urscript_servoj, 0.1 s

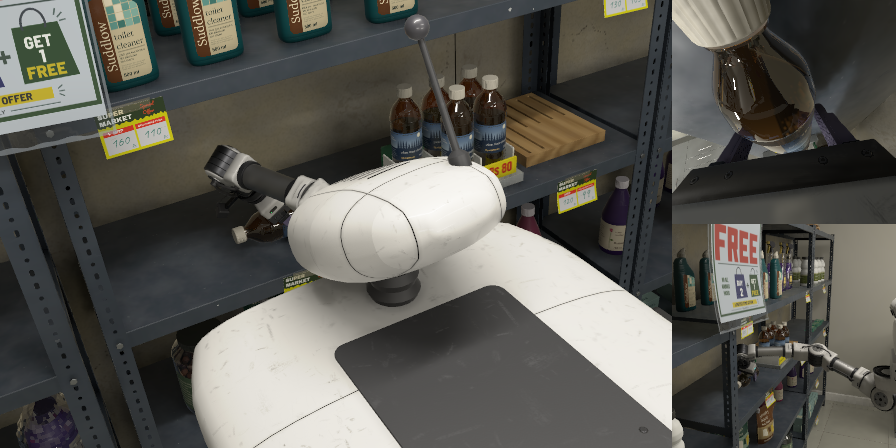R joints 28 107 -107 51 -103 92 -68, 945 -171 1021, 15 -57 -81, 99 1 17, 79. Torso joints 625. Base. Camera -370 279 1881, 78 -32 -54, -44 -89 -10
servoj([0.4918, 1.8621, -1.8643, 0.8863, -1.7898, 1.5999, -1.1822])
rq_move(71)
set_torso([0.625])
set_base([0.000, 0.000, 0.0000])

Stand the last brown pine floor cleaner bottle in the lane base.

servoj([0.4953, 1.8638, -1.8635, 0.8945, -1.7891, 1.6010, -1.1778])
rq_move(140)
